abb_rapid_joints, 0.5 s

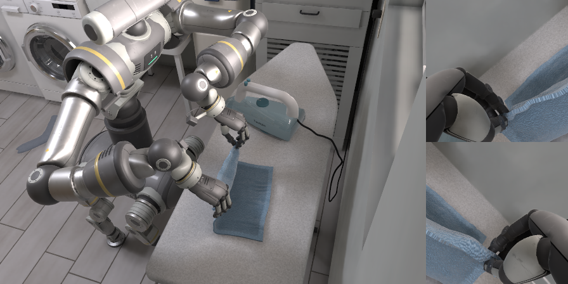R joints 73 72 -36 111 -107 72 -162, 632 -339 994, 0 0 -100, 97 25 0, 1, tips 14 36 103, 19 50 106, 3 49 105, -10 43 102, -23 44 91. L joints 121 -1 -91 99 62 -102 111, 580 -135 995, 0 0 -100, -97 -25 0, 0, tips 13 -38 101, 18 -48 105, 4 -48 104, -10 -44 102, -23 -45 91. Torso joints 167. Camera 955 -814 1784, -39 59 -71, 88 47 -9
T_ROB_R: MoveAbsJ [72.8,72.5,-35.5,111.3,-107.2,71.8,-162.0], vmax, fine, tool0;
T_ROB_R: g_MoveTo 1.3;
T_ROB_R: Set_thumb [13.7,35.5,103.2];
T_ROB_R: Set_index [18.5,50.0,105.7];
T_ROB_R: Set_middle [3.2,48.8,105.4];
T_ROB_R: Set_ring [-10.2,42.6,102.3];
T_ROB_R: Set_little [-23.4,44.1,91.5];
T_ROB_L: MoveAbsJ [121.4,-0.7,-91.3,98.7,62.3,-101.8,110.6], vmax, fine, tool0;
T_ROB_L: g_MoveTo 0.0;
T_ROB_L: Set_thumb [12.7,-38.2,101.5];
T_ROB_L: Set_index [18.4,-48.3,104.9];
T_ROB_L: Set_middle [4.0,-48.3,104.4];
T_ROB_L: Set_ring [-10.1,-43.8,102.1];
T_ROB_L: Set_little [-22.8,-45.2,91.4];
Set_torso [167.4];

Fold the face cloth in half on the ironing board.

T_ROB_R: MoveAbsJ [72.6,70.5,-36.4,109.6,-108.7,71.2,-162.9], vmax, fine, tool0;
T_ROB_R: g_MoveTo 0.0;
T_ROB_R: Set_thumb [15.2,54.1,94.7];
T_ROB_R: Set_index [17.1,36.2,100.4];
T_ROB_R: Set_middle [3.7,42.5,102.6];
T_ROB_R: Set_ring [-10.2,43.0,102.3];
T_ROB_R: Set_little [-23.3,44.1,91.5];
T_ROB_L: MoveAbsJ [120.6,-1.7,-92.5,95.7,62.5,-102.7,109.9], vmax, fine, tool0;
T_ROB_L: Set_thumb [15.4,-52.3,94.4];
T_ROB_L: Set_index [17.1,-37.5,100.7];
T_ROB_L: Set_middle [4.1,-43.3,102.3];
T_ROB_L: Set_ring [-10.1,-44.2,102.1];
T_ROB_L: Set_little [-22.8,-45.1,91.4];
